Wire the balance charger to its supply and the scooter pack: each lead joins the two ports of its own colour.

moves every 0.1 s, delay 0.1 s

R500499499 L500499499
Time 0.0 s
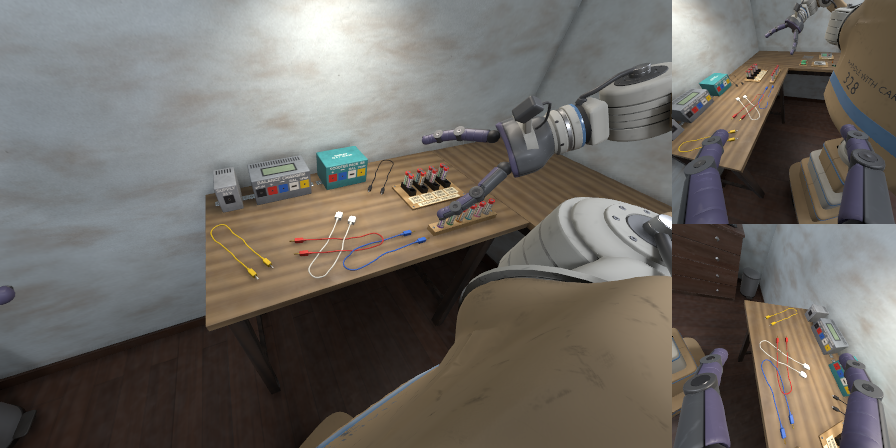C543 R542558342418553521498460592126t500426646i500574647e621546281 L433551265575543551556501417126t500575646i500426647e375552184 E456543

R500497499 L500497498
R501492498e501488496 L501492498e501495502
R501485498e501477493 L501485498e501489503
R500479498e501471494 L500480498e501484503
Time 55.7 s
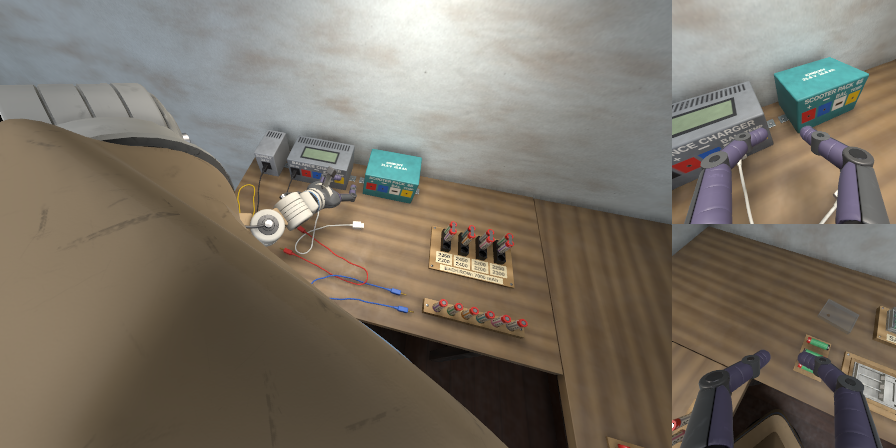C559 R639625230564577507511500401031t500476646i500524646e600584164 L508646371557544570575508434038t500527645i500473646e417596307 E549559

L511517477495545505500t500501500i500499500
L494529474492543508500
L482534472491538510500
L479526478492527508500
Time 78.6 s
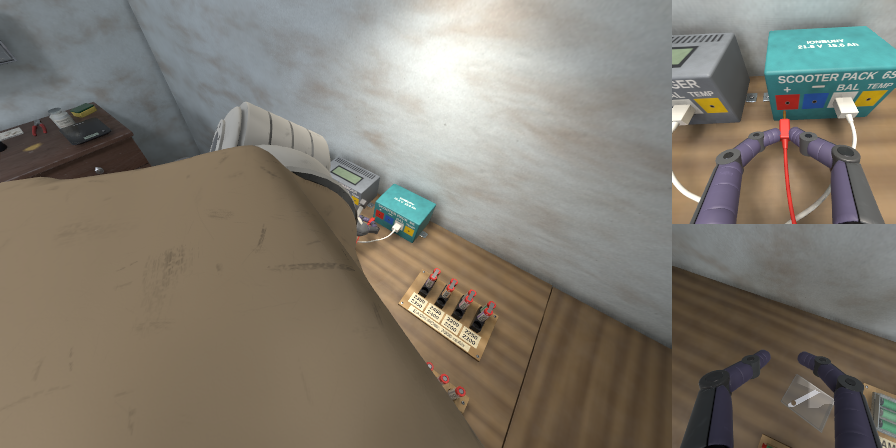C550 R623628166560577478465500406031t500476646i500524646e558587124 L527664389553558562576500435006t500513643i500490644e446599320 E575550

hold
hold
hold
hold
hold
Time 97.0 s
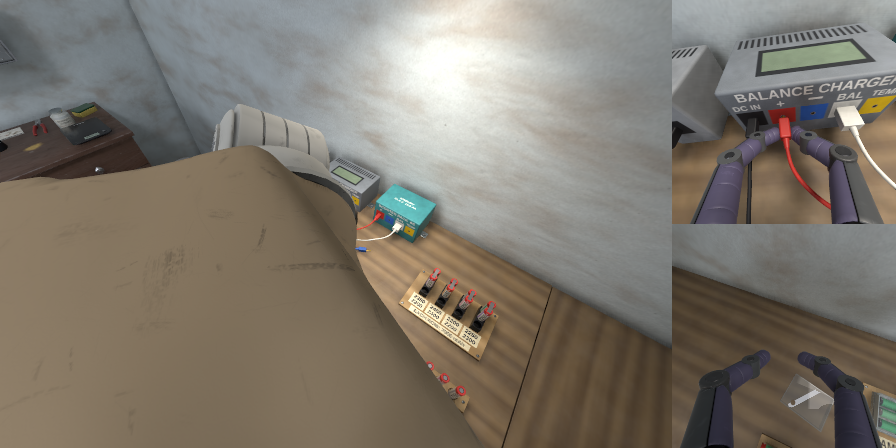C550 R623628166560577478465500406031t500476646i500524646e559587125 L491664429552558563573507433008t500514646i500490646e451592339 E575550

Lt500489496i500512496
Li500513495
Lt500487495i500514494
hold
Lt500485494i500516493
Li500517492
Lt500484493i500518491
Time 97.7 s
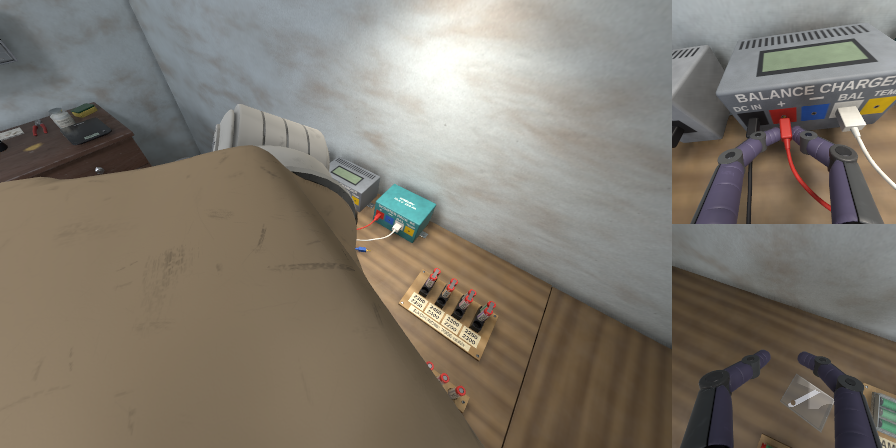C550 R623628166560577478465500406031t500476646i500524646e559587125 L490664429552558563574507433007t500515646i500491645e451592339 E575550

hold
Lt500482492i500520490
hold
Lt500480491i500522489
Lt500480490i500523488
Lt500479490i500524487
Lt500478489i500525486
Li500526485
Lt500477488i500527484
Lt500476488i500528484
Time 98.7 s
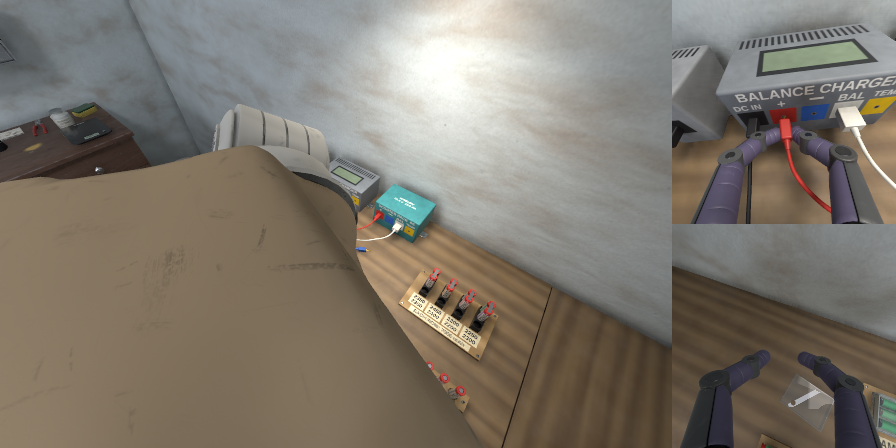C550 R623628166560577478465500406031t500476646i500524646e559587125 L490665429552558563574507433007t500514646i500491645e451592339 E575550

Lt500475487i500529483
Li500530482
Lt500474486i500531481
Lt500473486i500532480
Lt500473485i500533479
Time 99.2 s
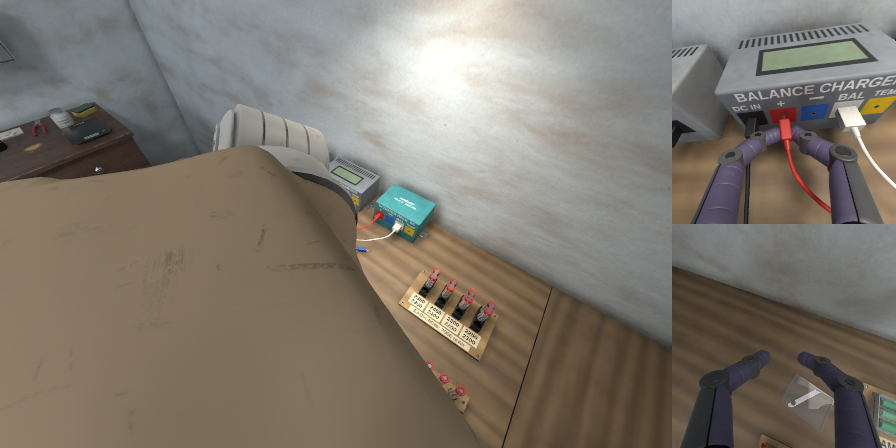C550 R623628166560577478465500406031t500476646i500524646e559587125 L491665429552558563574507433006t500514646i500491645e451592339 E575550

Lt500472484i500534478
hold
Lt500471483i500536476
hold
Lt500470482i500538474
hold
Lt500468481i500539472
Li500540471
Lt500467480i500541470
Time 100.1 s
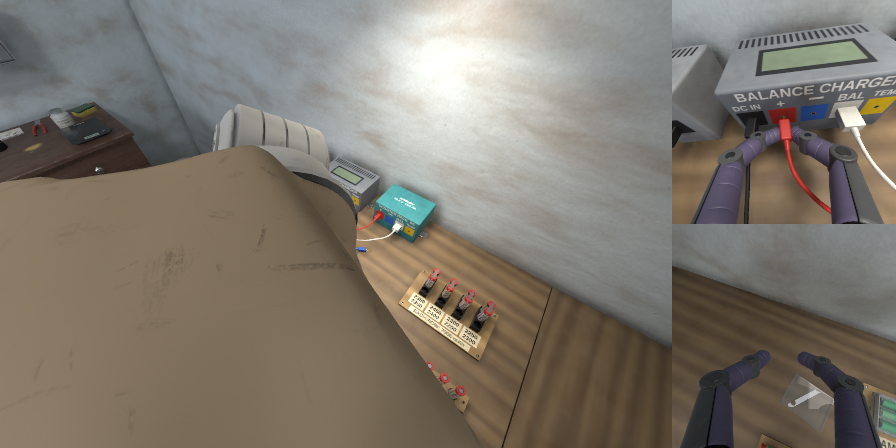C550 R623628166560577478465500406031t500476646i500524646e559587125 L491665429552558563574507433006t500513646i500491645e451592339 E575550

Lt500467479i500542469
hold
L502498503t500465478i500543467
L500498500t500469482i500539472
L499498499t500486494i500519491
Lt500501500i500499500
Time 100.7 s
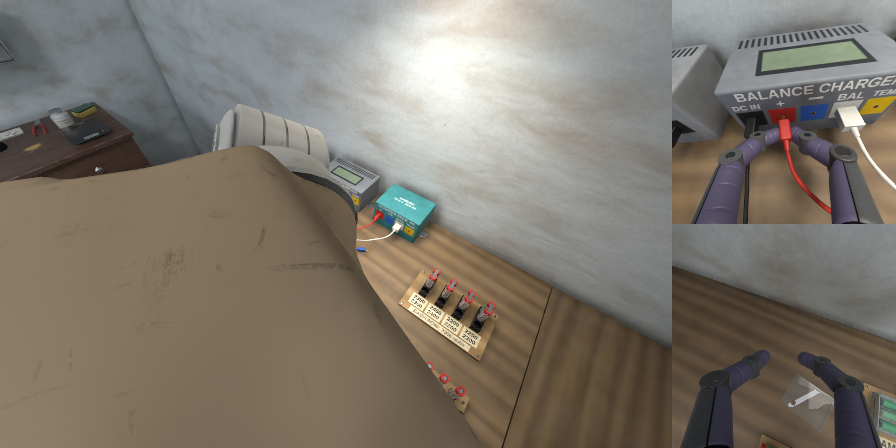C550 R623628166560577478465500406031t500476646i500524646e558587125 L490665429552558563574507433006t500513645i500491645e451592338 E575550

Lt500503500i500498500
Lt500504500i500497500
hold
Li500498500
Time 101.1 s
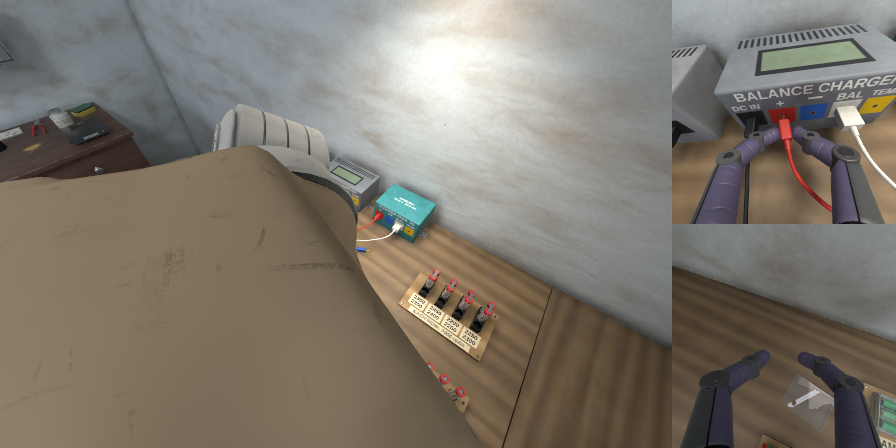C550 R623628166560577478465500406031t500476646i500524646e558587124 L490665428552558563573507432012t500517646i500489645e450592338 E575550

Lt500499500i500497500
hold
hold
Li500496501
hold
hold
Li500496501
hold
Li500495501
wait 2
L497498498
L495498495
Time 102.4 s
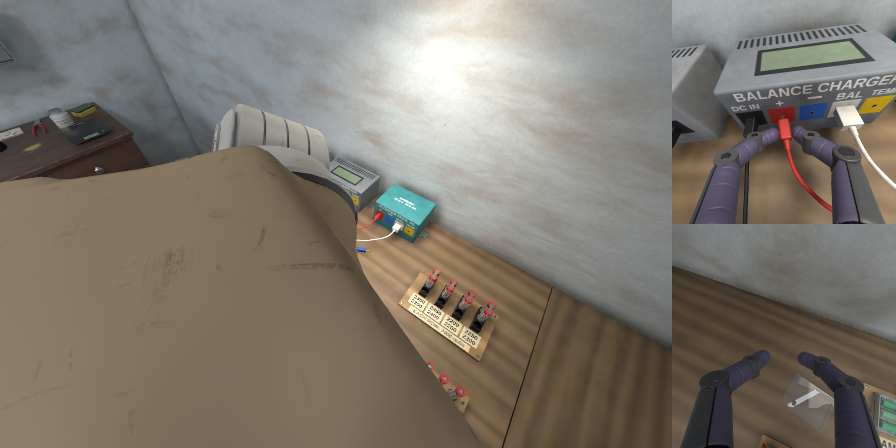C550 R623628166560577478465500406031t500476646i500524646e558587124 L490665428552558563573507432013t500517646i500487645e450592338 E575550

L493499493
L493500492
L495499494
hold
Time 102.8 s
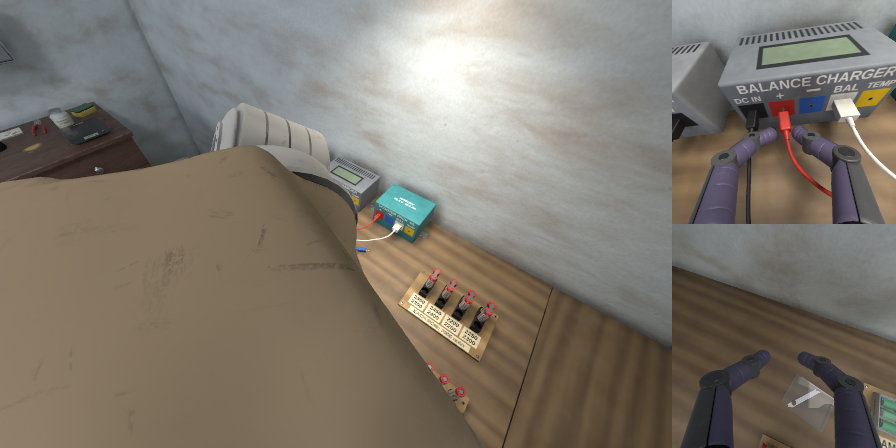C550 R623628166560577478465500406031t500476646i500524646e558587124 L488665426552558563573507432017t500517646i500484646e448592335 E575550

Li500498501
Lt500497500i500500501
Lt500495500i500503501
Lt500495500i500504500
Lt500499500i500505500
